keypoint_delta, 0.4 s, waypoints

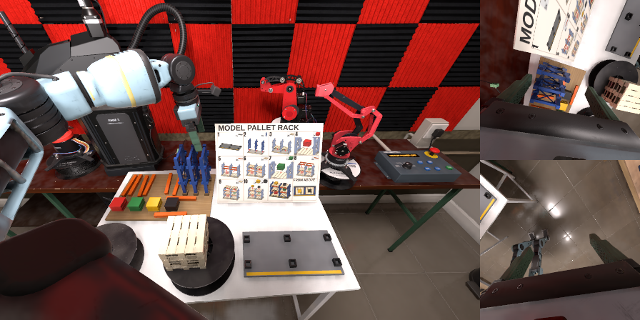R 471 289 -56, 0 100 0, 89 0 -45, 110. L -131 341 521, 14 99 0, 9 -2 -100, 104. Base. Head 27 40. Camera 602, 0 64 77, 100 0 0

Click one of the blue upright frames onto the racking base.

R501500498500500500500500500 L494534515495501499514498500 B500500500
